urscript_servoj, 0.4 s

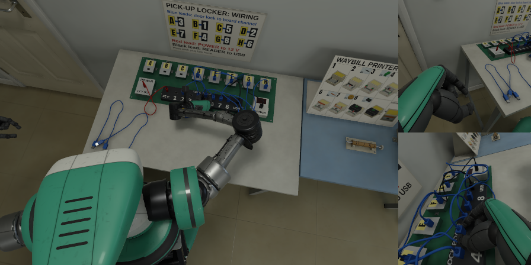R joints 102 54 -118 114 36 -104 -157, 526 -354 58, 75 -30 -60, -43 -89 -10, 3, tips 13 34 125, 16 59 126, 7 45 62, -10 43 56, -22 42 51. L joints 75 98 -63 88 144 -74 -26, 424 431 215, -19 -58 -79, -92 38 -5, 9, tips 15 -29 124, 15 -64 126, 7 -43 74, -10 -40 66, -21 -39 59. Torso joints 207. Base. Camera 12 -231 1061, 31 -6 -95, -17 -98 0
servoj([1.7736, 0.9501, -2.0579, 1.9827, 0.6340, -1.8203, -2.7428]) # right
rq_move(246) # right
set_thumb([0.013, 0.034, 0.125]) # right
set_index([0.016, 0.059, 0.126]) # right
set_middle([0.007, 0.045, 0.062]) # right
set_ring([-0.010, 0.043, 0.056]) # right
set_little([-0.022, 0.042, 0.051]) # right
servoj([1.3118, 1.7145, -1.1057, 1.5442, 2.5100, -1.2989, -0.4462]) # left
rq_move(231) # left
set_thumb([0.015, -0.029, 0.124]) # left
set_index([0.015, -0.064, 0.126]) # left
set_middle([0.007, -0.043, 0.074]) # left
set_ring([-0.010, -0.040, 0.066]) # left
set_little([-0.021, -0.039, 0.059]) # left
set_torso([0.207])
set_base([0.000, 0.000, 0.0000])

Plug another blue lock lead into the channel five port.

servoj([1.7653, 0.9450, -2.0606, 1.9739, 0.6311, -1.8133, -2.7384]) # right
rq_move(255) # right
set_thumb([0.017, 0.053, 0.118]) # right
set_index([0.020, 0.039, 0.118]) # right
set_middle([0.007, 0.045, 0.063]) # right
set_ring([-0.011, 0.043, 0.056]) # right
set_little([-0.021, 0.042, 0.051]) # right
servoj([1.3118, 1.7122, -1.1048, 1.5430, 2.5080, -1.2990, -0.4444]) # left
rq_move(230) # left
set_index([0.016, -0.064, 0.126]) # left
set_base([0.000, 0.000, -0.0001])
